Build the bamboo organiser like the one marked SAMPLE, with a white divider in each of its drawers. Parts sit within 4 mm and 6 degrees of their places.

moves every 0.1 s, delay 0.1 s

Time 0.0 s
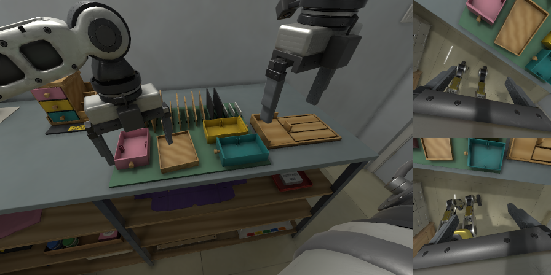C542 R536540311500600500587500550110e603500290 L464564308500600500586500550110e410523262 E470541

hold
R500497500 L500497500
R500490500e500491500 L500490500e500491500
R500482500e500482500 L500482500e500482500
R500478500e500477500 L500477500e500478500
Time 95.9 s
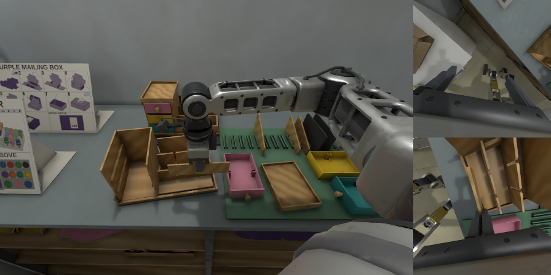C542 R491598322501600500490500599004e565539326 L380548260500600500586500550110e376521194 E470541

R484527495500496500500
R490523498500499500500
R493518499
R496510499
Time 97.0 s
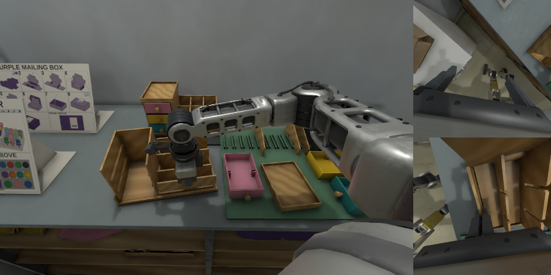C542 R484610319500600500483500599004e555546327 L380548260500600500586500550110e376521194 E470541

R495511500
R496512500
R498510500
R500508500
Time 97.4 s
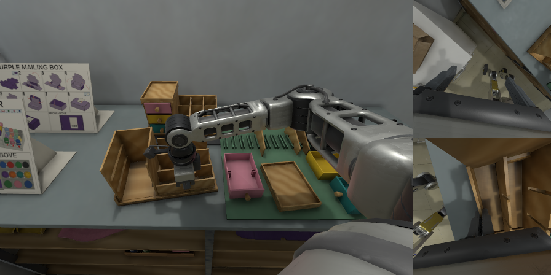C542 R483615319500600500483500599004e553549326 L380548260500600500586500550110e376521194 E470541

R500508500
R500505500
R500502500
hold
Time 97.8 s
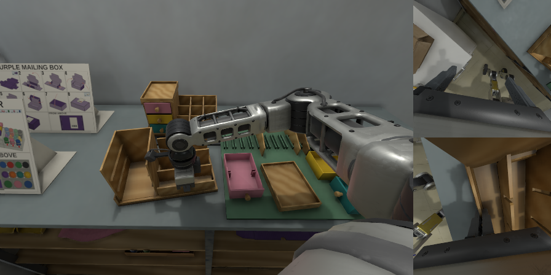C542 R483617319500600500483500599004e553550326 L380548260500600500586500550110e376521194 E470541

hold
hold
R500501500500500500512
hold
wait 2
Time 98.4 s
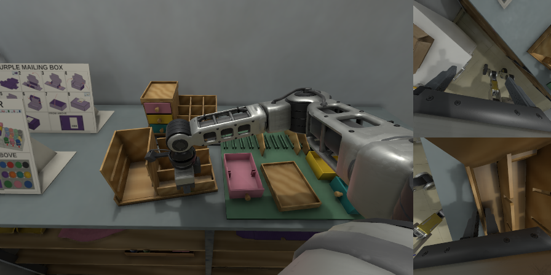C542 R483617319500600500483500599016e553550326 L380548260500600500586500550110e376521194 E470541

R500494500
R500483500e502490502
R500475500e502485503
R500471500
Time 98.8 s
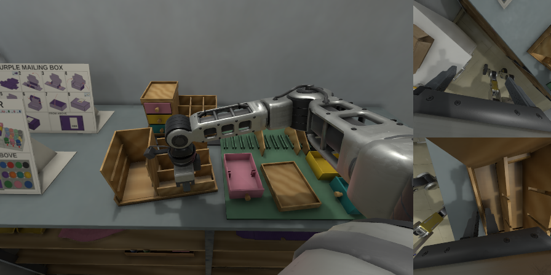C542 R483611319500600500483500599016e553547327 L380548260500600500586500550110e376521193 E470541

R502473502500504500500
R505481506500511500500
R512484513500517500503
R521482522500522500500
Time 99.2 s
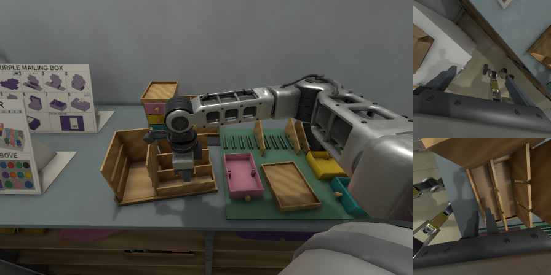C542 R485602322500600500498500600019e557543327 L380548260500600500586500550110e376521193 E470541

R531480530500525500500
R539480537500528500500
R543481539499529500500
R545483539499528500500
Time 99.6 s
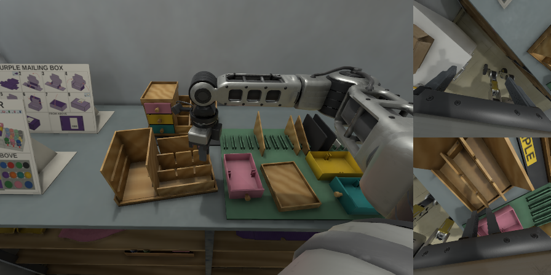C542 R499594335500600500533500594019e568539325 L380548260500600500586500550110e376521193 E470541

R546487539500528500500e531489487
R547490539501529500500
R548493539500530500500
R549497539500531499500
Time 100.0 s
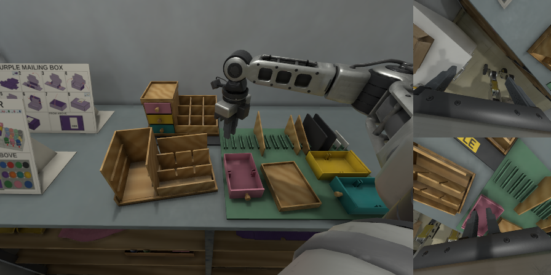C542 R522588355499600500575501567019e584535318 L380548260500600500586500550110e376521194 E470541

R548501538500531499500
R547505538500531500500
R544511536500530500500
R538516531501528499500
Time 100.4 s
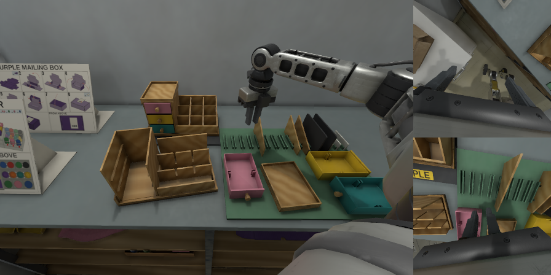C542 R540589370499600499595501530019e587535316 L380548260500600500586500550110e376521194 E470541

R529517524501522499500
R519515517500514500500e497501501
R511511510500507500500
hold
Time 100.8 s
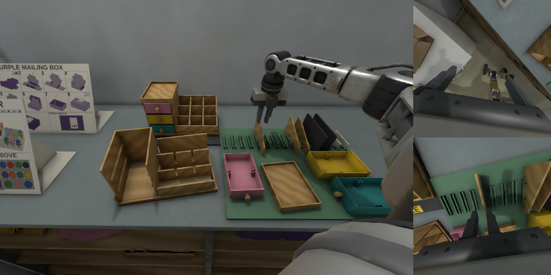C542 R552596380499600499600501501019e586536317 L380548260500600500586500550110e376521193 E470541

hold
R499500499501500500500
R500500500
hold
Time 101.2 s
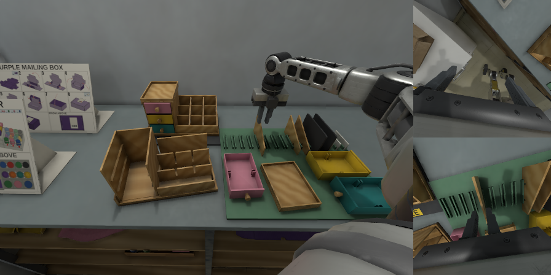C542 R552596380499600500600501500019e586536316 L380548260500600500586500550110e376521194 E470541

hold
hold
R500508500
R501517500500500499500
R501522500
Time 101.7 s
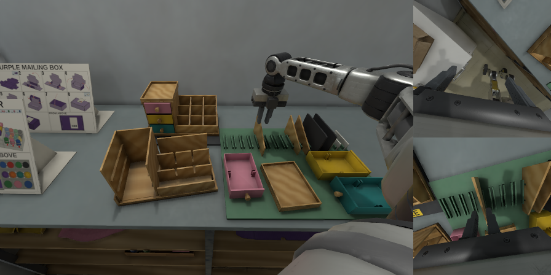C542 R552598380500600500600500501019e586537317 L380548260500600500586500550110e376521194 E470541

R500522500
R500519500
R500515500
R500508500
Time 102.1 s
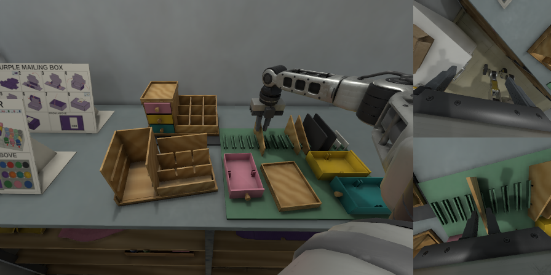C542 R552608380500600500600500500019e585540317 L380548260500600500586500550110e376521194 E470541

hold
R500500500
R500500500500500500481
hold
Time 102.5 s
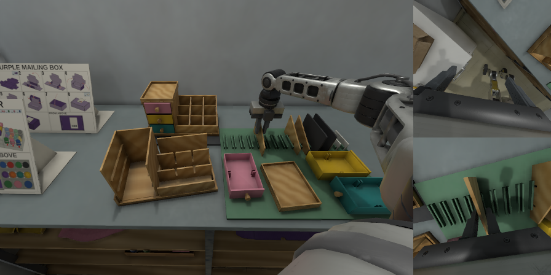C542 R552609380500600500600500500011e585540317 L380548260500600500586500550110e376521194 E470541

hold
hold
R500498500
R500492500
R500483500
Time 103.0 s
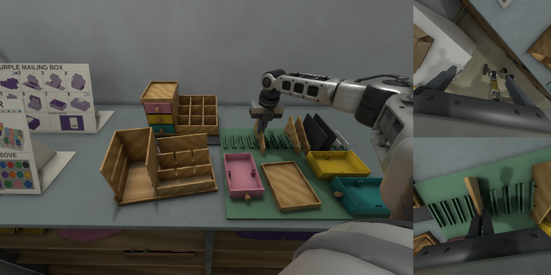C542 R552608380501600500600499501004e585540317 L380548260500600500586500550110e376521194 E470541

R500474500
R500470500
R500475500
R500482500
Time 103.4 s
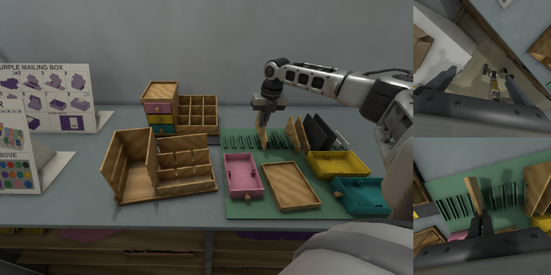C542 R552597380500600500600500500004e586537316 L380548260500600500586500550110e376521194 E470541

R500491500
hold
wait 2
R500500500
hold
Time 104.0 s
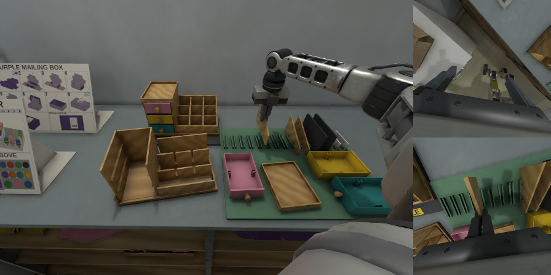C542 R552594380500600500600500500004e586536316 L380548260500600500586500550110e376521194 E470541

hold
R492498492499499500500
R482495482499498500500
R471492473499497500500e505494497
R464492466498495500500
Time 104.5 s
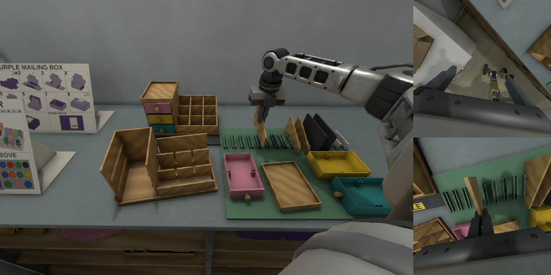C542 R547593374501600499600499503004e587536316 L380548260500600500586500550110e376521193 E470541

R458492462497492500500
R456495460497491500500
R454500462498493500500
R455506465498495501500
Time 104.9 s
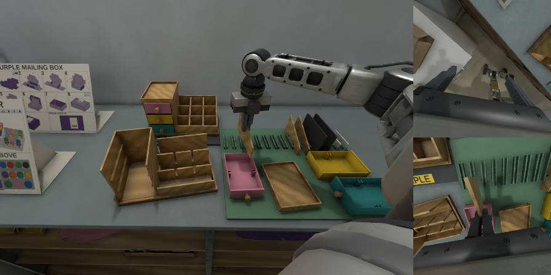C542 R526590356501600496599499515004e585535317 L380548260500600500586500550110e376521194 E470541

R461510472
R468513480e483504509
R475518487e484503508
R481520492e486507506
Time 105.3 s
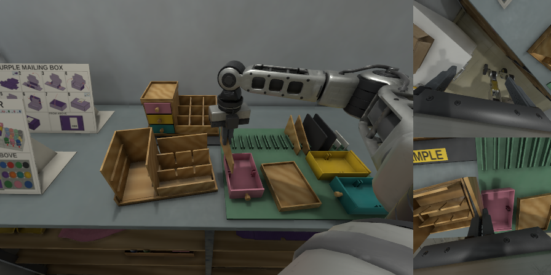C542 R511596346501600495599500517004e578538321 L380548260500600500586500550110e376521194 E470541

R486519495
R490515497500500500500
R495508499
hold
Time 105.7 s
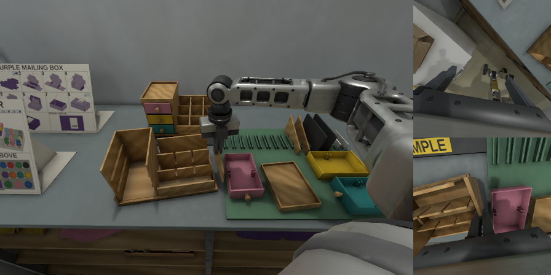C542 R507603344501600495599500517004e574541323 L380548260500600500586500550110e376521193 E470541

hold
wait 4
R495502499
R491504498
R489506498
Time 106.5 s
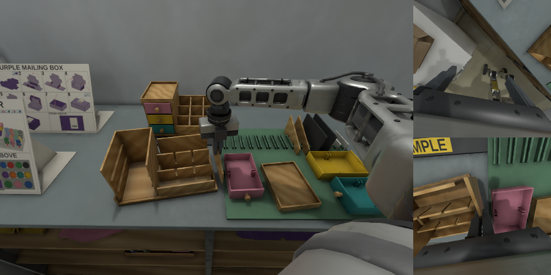C542 R506603344501600495599500517004e573541323 L380548260500600500586500550110e375521193 E470541

R489505499
R490504499
R493503499
R496504498
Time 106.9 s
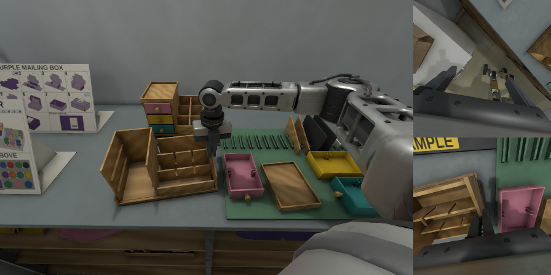C542 R501605343501600495599500517004e568543324 L380548260500600500586500550110e376521193 E470541

R499506499
R500505503
R499503505
R499501504
